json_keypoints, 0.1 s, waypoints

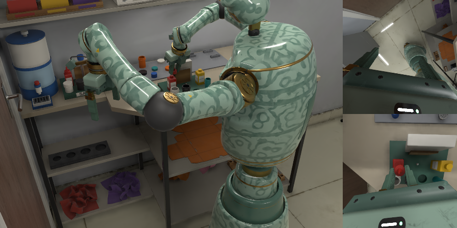R 460 -216 135, 28 -19 -94, -51 -86 3, 27. L 413 411 324, 0 0 -100, 0 -100 0, 110. Base. Camera -135 1150 889, 34 -76 -56, -92 -39 -3
{"right": {"points": [426.9, -192.4, 248.3, 472.0, -195.6, 134.7, 448.3, -235.8, 136.0]}, "left": {"points": [413.0, 410.7, 443.6, 413.0, 345.7, 323.6, 412.8, 475.7, 323.6]}, "base": [0.0, 0.0, 0.000]}

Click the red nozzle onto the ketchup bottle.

{"right": {"points": [426.1, -190.9, 244.3, 464.4, -205.3, 131.1, 454.3, -222.5, 131.6]}, "left": {"points": [412.4, 409.8, 444.2, 412.4, 344.7, 324.2, 412.3, 474.7, 324.2]}, "base": [0.1, -0.1, 0.001]}
